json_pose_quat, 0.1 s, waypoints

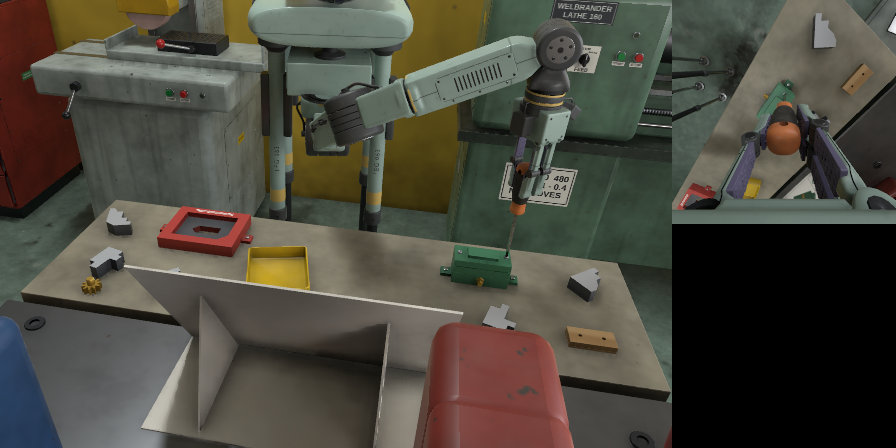R 625 360 1126, 0 0 -100, 90 43 0, 31. Base. Camera 1521 4 1594, -84 2 -54, 0 100 3
{"arm": {"position": [0.625, 0.360, 1.126], "rotation": [0.000, 0.534, 0.845, 0.001], "gripper": 0.031}, "base": [0.000, 0.000, 0.000]}

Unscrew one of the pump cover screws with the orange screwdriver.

{"arm": {"position": [0.626, 0.359, 1.123], "rotation": [-0.001, 0.184, 0.983, 0.001], "gripper": 0.022}}
